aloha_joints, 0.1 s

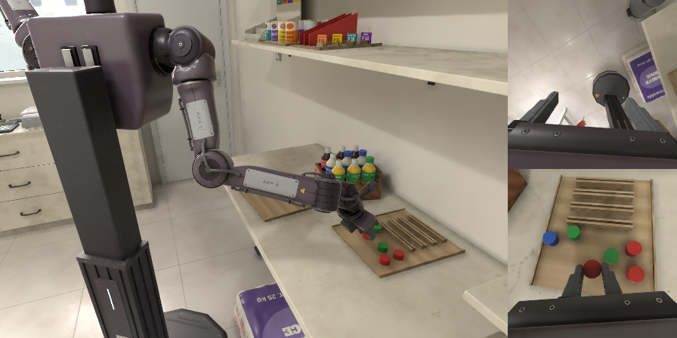R joints -21 11 81 75 -49 -35 15, 138 -703 58, 41 -40 -82, -70 -71 0, 29. L joints -18 137 32 109 -78 44 135, 432 298 507, 0 0 -100, 0 -100 0, 110. Torso joints 936. Base. Camera -700 -607 647, 87 26 -42, 27 -96 -4
[-0.316, 2.400, 0.565, 1.895, -1.368, 0.762, 2.349, 1.00, -0.358, 0.187, 1.414, 1.305, -0.849, -0.603, 0.268, 0.26, 0.936, 0.000, 0.000, 0.000]

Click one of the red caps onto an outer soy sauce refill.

[-0.317, 2.400, 0.565, 1.894, -1.368, 0.763, 2.349, 1.00, -0.313, 0.189, 1.366, 1.395, -0.848, -0.690, 0.332, 0.00, 0.936, 0.000, 0.000, 0.000]
